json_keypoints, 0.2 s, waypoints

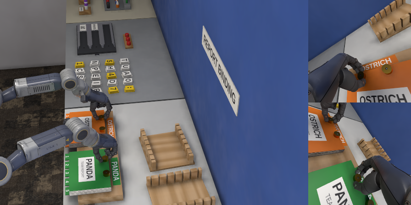R 510 -104 930, 0 0 -100, 81 59 0, 20, tips 15 29 125, 24 64 126, 6 64 126, -10 40 66, -21 39 59. L 507 156 930, 0 0 -100, -96 -29 0, 20, tips 15 -30 125, 24 -64 126, 7 -67 127, -10 -40 66, -22 -39 59. Base. Camera 520 -1451 2135, 11 81 -58, 99 -14 0
{"right": {"points": [509.0, -103.7, 1049.7, 493.4, -115.4, 929.6, 525.6, -91.7, 929.8], "thumb": [15.0, 29.4, 124.6], "index": [24.3, 64.1, 125.8], "middle": [6.2, 64.5, 126.0], "ring": [-9.8, 40.3, 66.0], "little": [-21.5, 39.2, 59.5]}, "left": {"points": [507.4, 156.1, 1049.5, 487.7, 150.1, 929.6, 526.3, 161.8, 929.5], "thumb": [15.0, -30.3, 124.7], "index": [24.3, -64.1, 125.5], "middle": [6.8, -67.3, 126.5], "ring": [-10.1, -40.1, 65.8], "little": [-21.6, -39.1, 59.1]}, "base": [0.0, 0.0, 0.000]}

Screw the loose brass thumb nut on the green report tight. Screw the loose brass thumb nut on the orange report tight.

{"right": {"points": [509.6, -103.7, 1048.9, 500.2, -110.1, 928.8, 519.8, -96.8, 928.9], "thumb": [17.0, 46.4, 119.6], "index": [22.3, 55.1, 122.8], "middle": [6.2, 53.5, 122.0], "ring": [-9.8, 39.7, 65.3], "little": [-21.5, 39.3, 59.3]}, "left": {"points": [507.2, 156.7, 1049.0, 493.7, 153.3, 929.0, 519.4, 159.9, 928.9], "thumb": [17.0, -46.3, 119.7], "index": [22.3, -56.1, 123.5], "middle": [5.8, -56.3, 122.5], "ring": [-10.1, -40.1, 64.8], "little": [-21.1, -38.4, 58.4]}, "base": [0.0, 0.1, 0.000]}
